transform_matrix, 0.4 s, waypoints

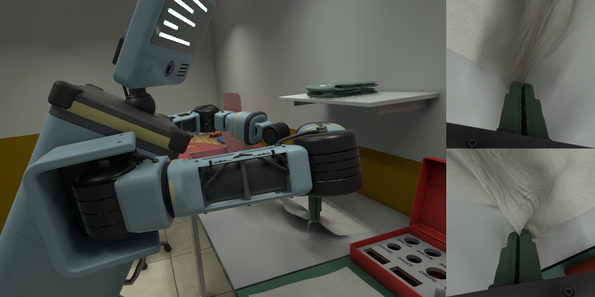R 553 -58 70, 0 2 -100, 95 -30 -1, 2. L 548 145 67, 0 0 -100, -98 -19 0, 2. Base. Camera 134 -691 466, 25 94 -24, 95 -28 -10
right matrix: 0.302 0.953 -0.004 0.553 0.953 -0.302 0.015 -0.058 0.013 -0.008 -1.000 0.070; gripper: 0.002
left matrix: 0.195 -0.981 0.004 0.548 -0.981 -0.195 0.005 0.145 -0.004 -0.004 -1.000 0.067; gripper: 0.002
base: 0.000 0.000 0.000

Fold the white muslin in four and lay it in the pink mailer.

right matrix: 0.119 0.993 -0.008 0.489 0.993 -0.119 0.018 -0.072 0.017 -0.010 -1.000 0.119; gripper: 0.000
left matrix: 0.074 -0.997 0.001 0.486 -0.997 -0.074 0.009 0.140 -0.009 -0.002 -1.000 0.117; gripper: 0.000
